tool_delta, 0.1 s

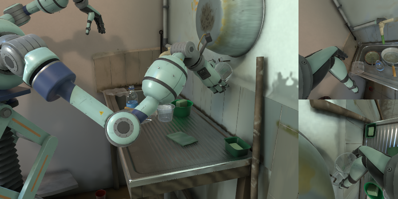R 261 205 890, 53 15 84, 40 82 -40, 87, tips 15 -3 124, 21 100 126, 4 97 126, -12 98 122. L -275 59 1264, 0 100 0, -50 0 -86, 96, tips 15 12 123, 21 -106 124, 4 -106 125, -13 -107 122. Camera 445, -1 32 95, 100 2 0

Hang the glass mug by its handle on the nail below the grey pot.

R500500500500500500499t500500500i500498500m500500500
